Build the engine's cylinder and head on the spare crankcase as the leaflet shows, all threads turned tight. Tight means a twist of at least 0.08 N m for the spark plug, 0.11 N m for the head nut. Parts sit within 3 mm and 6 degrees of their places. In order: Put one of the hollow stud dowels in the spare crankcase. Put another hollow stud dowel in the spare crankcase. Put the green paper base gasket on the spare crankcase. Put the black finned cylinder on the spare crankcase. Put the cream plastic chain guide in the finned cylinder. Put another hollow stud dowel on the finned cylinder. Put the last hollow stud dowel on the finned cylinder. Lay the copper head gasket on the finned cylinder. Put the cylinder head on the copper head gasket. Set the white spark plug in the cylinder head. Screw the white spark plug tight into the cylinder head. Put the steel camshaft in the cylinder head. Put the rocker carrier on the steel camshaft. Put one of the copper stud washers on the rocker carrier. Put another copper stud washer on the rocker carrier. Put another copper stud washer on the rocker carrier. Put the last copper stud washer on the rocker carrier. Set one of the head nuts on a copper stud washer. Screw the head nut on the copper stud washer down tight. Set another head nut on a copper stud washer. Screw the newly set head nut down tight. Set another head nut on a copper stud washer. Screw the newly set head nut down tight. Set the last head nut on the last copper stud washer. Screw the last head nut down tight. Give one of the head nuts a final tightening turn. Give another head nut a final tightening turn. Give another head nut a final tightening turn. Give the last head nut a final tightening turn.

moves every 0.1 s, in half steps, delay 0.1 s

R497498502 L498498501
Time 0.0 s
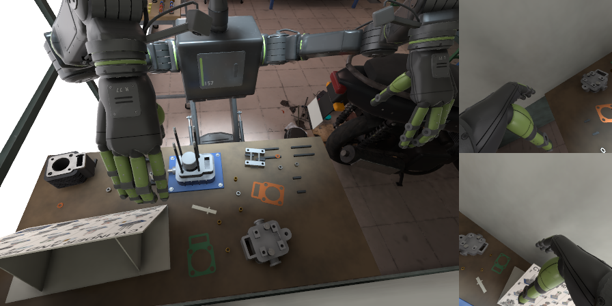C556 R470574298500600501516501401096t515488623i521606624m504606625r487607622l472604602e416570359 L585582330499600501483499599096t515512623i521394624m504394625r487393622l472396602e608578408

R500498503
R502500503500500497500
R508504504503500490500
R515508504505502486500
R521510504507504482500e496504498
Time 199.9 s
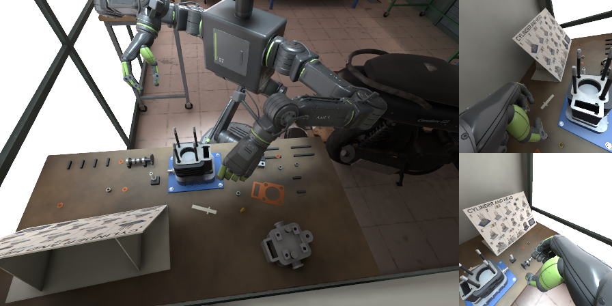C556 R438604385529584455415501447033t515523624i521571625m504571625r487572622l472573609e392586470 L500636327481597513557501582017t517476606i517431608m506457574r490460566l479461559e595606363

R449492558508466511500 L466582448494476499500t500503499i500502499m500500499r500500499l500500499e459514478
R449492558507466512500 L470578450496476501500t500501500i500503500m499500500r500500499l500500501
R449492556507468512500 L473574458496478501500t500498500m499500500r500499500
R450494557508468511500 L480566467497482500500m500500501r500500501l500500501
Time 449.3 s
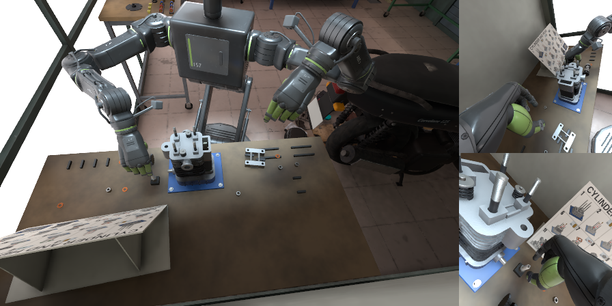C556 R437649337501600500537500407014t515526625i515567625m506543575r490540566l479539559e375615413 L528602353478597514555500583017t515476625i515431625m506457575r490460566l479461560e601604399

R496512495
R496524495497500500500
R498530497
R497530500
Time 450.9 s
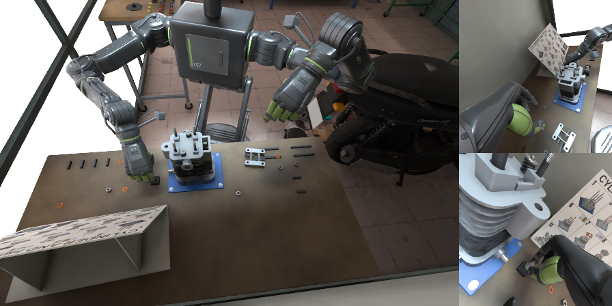C556 R436659335500600498537499407000t515537624i516557626m506543572r490540564l479539558e375620414 L528602353478597514555500583017t515476625i515431625m506457575r490460566l479461560e601604399

Rm500500497r500500497l501501498
R497494502m500500497l501501498
R497478502m500500497r500500497l500500498
R498456501m500500497l500500498e501472494
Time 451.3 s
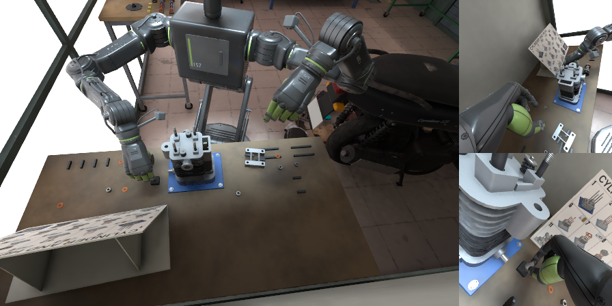C556 R436659335500600498537499407000t515537624i516557626m506544568r490540561l479540555e375620414 L528602353478597514555500583017t515476625i515431625m506457575r490460566l479461560e601604399

R500430503
R500410503m500500497r500501498l500501498
R500394503
R502392503
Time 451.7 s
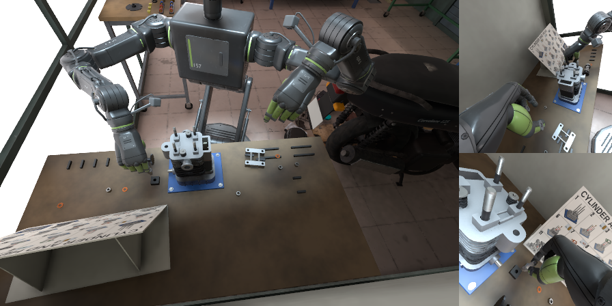C556 R436643335500600498537498407000t515537625i516557626m506544565r491541558l479540553e375613413 L528602353478597514555500583017t515476625i515431625m506457575r490460566l479461560e600604398

R509392506m500501498r499501498l500501499
R518394511e522442486
R530398520e524436489
R544406525r500502499e532442486
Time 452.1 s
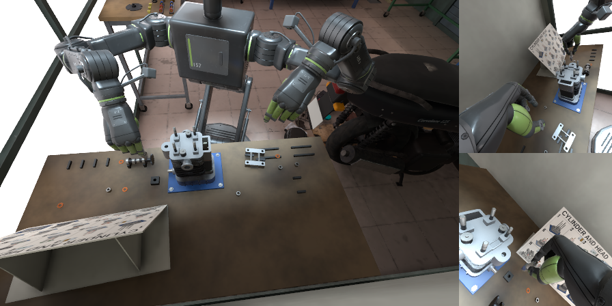C556 R439620337500600498537498407000t515537625i516557626m506545563r490542556l478541551e378602410 L528602353478597514555500583017t515476625i515431625m506457575r490460566l479461560e601604398

R554424532
R560444533
R544490525
R521528514
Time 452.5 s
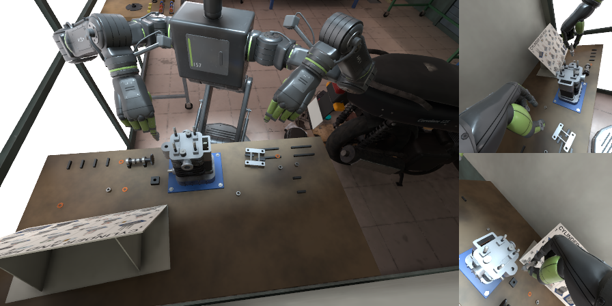C556 R452606343500600498537498407000t515537625i516557626m506545563r490543556l478542551e385591407 L528602353478597514555500583017t515476625i515431625m506457575r490460566l479461560e601604399

R505538506
R500528503
R500512503
hold
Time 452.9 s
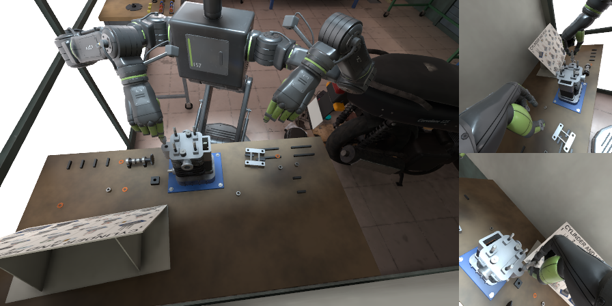C556 R453613344500600499537499407000t515537625i516557626m506545563r490543556l478542551e385594407 L528602353478597514555500583017t515476625i515431625m506457575r490460566l479461560e601604398

hold
R497498502
hold
hold
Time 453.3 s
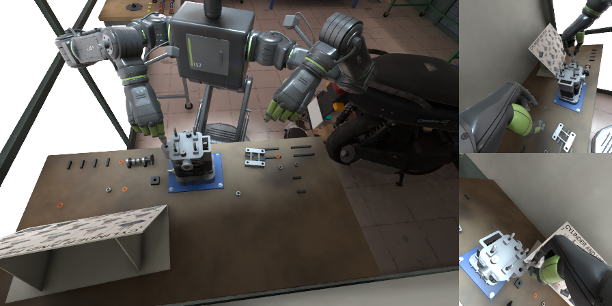C556 R453613344500600499537499407000t515537625i516557626m506545563r490543556l478542551e385594407 L528602353478597514555500583017t515476625i515431625m506457575r490460566l479461560e601604398

hold
hold
R500502503
R501506502
R501508502
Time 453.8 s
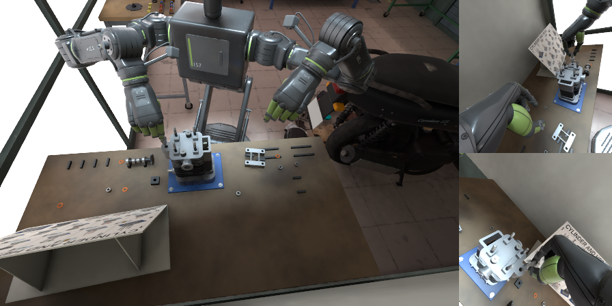C556 R453614344500600499537499407000t515537625i516557626m506545563r490543556l478542551e385595407 L528602353478597514555500583017t515476625i515431625m506457575r490460566l479461560e601604398

R500508503
R500506503
R500506503
R500508503
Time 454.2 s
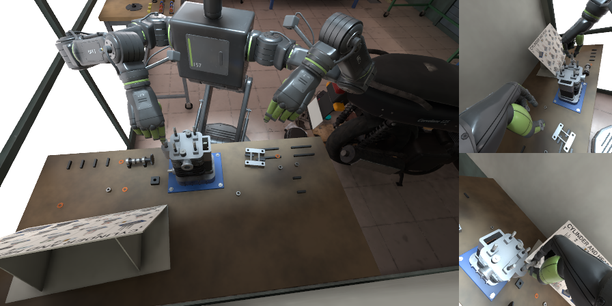C556 R454616343500600499537499407000t515537625i516557626m506545563r490543556l478542551e385596406 L528602353478597514555500583017t515476625i515431625m506457575r490460566l479461560e601604398

R498508504
R498508504
R498508501
R498508501
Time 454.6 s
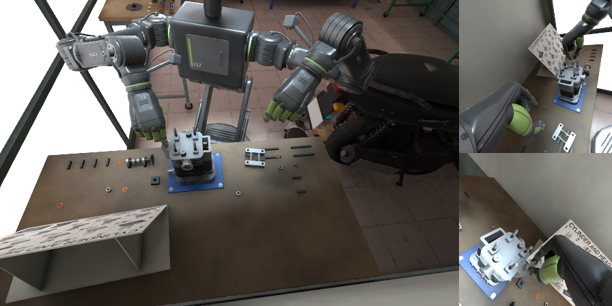C556 R454618344500600499537498407000t515537625i516557626m506545563r490543556l478542551e384597406 L528602353478597514555500583017t515476625i515431625m506457575r490460566l479461560e601604398

R500506503
R500496503
hold
hold
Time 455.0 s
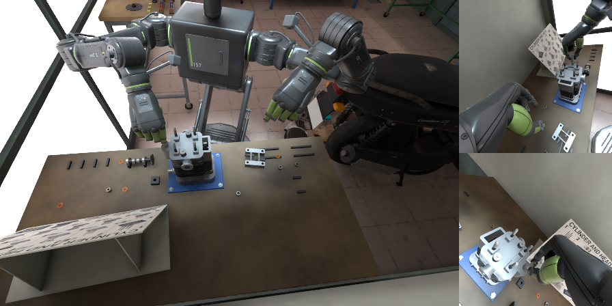C556 R453619344500600499537499407000t515536625i516556626m506545563r490543556l478542551e384597406 L528602353478597514555500583017t515476625i515431625m506457575r490460566l479461560e601604398

R500498503
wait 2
Rt502511496i502490496m500500501r500500501l500500501
Rt500497500i500503500m500500502r500499502
Rt499495500i501505500m500500503r500499502l500499502
Rt495497500i504503500r500499502l501499502
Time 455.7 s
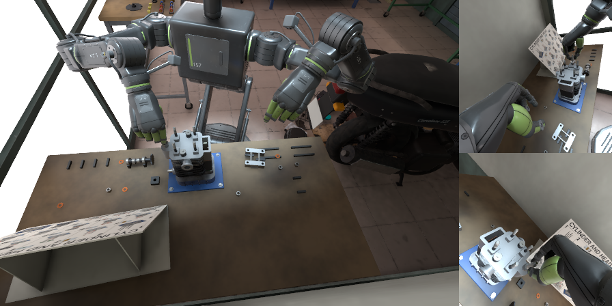C556 R453619344500600499537499407002t515534625i516557625m507545564r490542557l478542552e384597406 L528602353478597514555500583017t515476625i515431625m506457575r490460566l479461560e601604398

Rt492501500i507500500m500500502r500500502l501499502
Rt491505500i509496500m500500502r500500502
Rt494506500i506495500l500500501
Rt501508500i501492499m500500502r500500501l500500501
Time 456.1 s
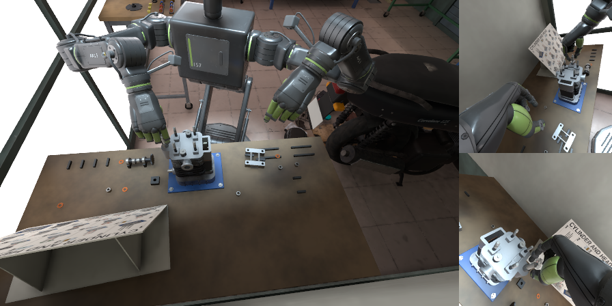C556 R454619344500600499537499407001t506535625i525557626m506545567r490542560l479540554e384597406 L528602353478597514555500583017t515476625i515431625m506457575r490460566l479461560e601604398

Rt509513498i495487496r500500501l500500501
Rt514516497i494483494
Rt515509498i496488496
Ri497489496r500500501l501500501
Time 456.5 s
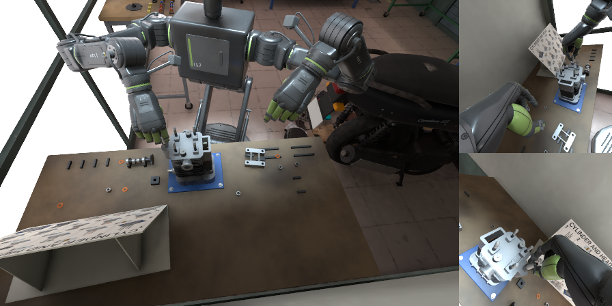C556 R454619344500600498537498407000t508540625i523553626m506545569r490542561l478540555e384597406 L528602353478597514555500583017t515476625i515431625m506457575r490460566l479461560e601604398

Rt514511497i497488495
Rt513513495i496486493m500500501
Rt512515495i497485493
Rt512516494i498484493
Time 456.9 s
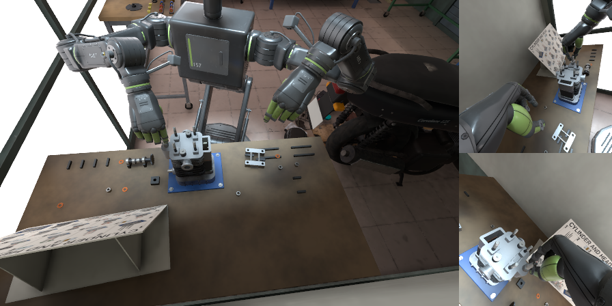C556 R453619344500600499537498407000t510538625i520555626m506545569r490542562l479540556e384597406 L528602353478597514555500583017t515476625i515431625m506457575r490460566l479461560e601604398

Rt511518493
Rt510519493i499483493
Rt510519493
Rt504498500i498501500
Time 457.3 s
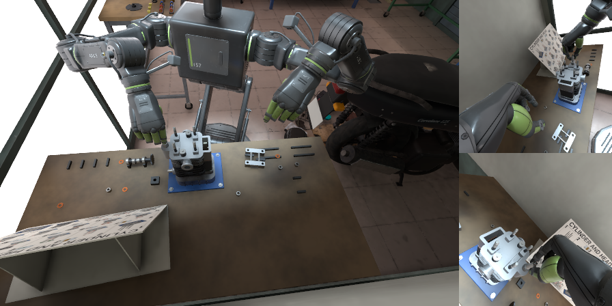C556 R453619344500600499537499407000t512537625i516555626m506545569r490542562l479540556e384597406 L528602353478597514555500583017t515476625i515431625m506457575r490460566l479461560e601604398

Rt503495500i500505500
Rt502494500i500506500
Rt499497500i502504500
Rt493500500i506500500
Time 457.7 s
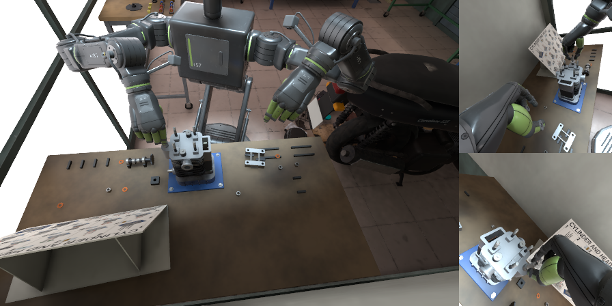C556 R454619344500600499537499407005t515532625i516559626m506545570r490542562l479540556e384597406 L528602353478597514555500583017t515476625i515431625m506457575r490460566l479461560e601604399

Rt490504500i509497500
Rt490505500i508495500
Rt497507499i503493499
Rt506511499i497489497
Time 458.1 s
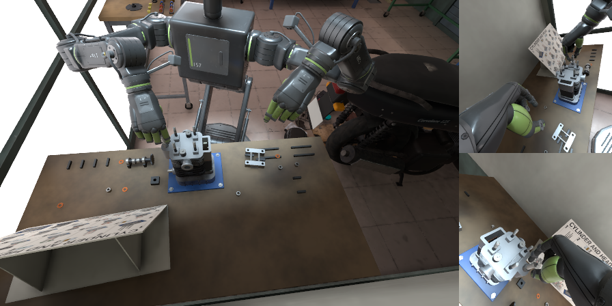C556 R454619344500600499537499407000t504535625i526557626m506545570r490542562l479540556e384597406 L528602353478597514555500583017t515476625i515431625m506457575r490460566l479461560e601604398

Rt513515497i494484494
Rt515510498i495488496
Rt515509498i497489496
Rt514510497
